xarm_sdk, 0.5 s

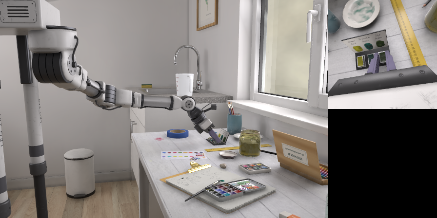R 840 406 25, 64 7 -77, 11 -99 0, 18. Base. Camera 482 -921 367, 9 99 -15, 100 -9 -1
arm.set_servo_cartesian([840.3, 406.3, 24.6, -180.0, -39.9, 6.1])
arm.set_gripper_position(141)
base.move(0.0, 0.0, 0.0)

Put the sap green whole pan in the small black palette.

arm.set_servo_cartesian([841.1, 405.5, 22.6, -179.9, -39.9, 5.6])
arm.set_gripper_position(257)
base.move(-0.1, 0.0, 0.0)
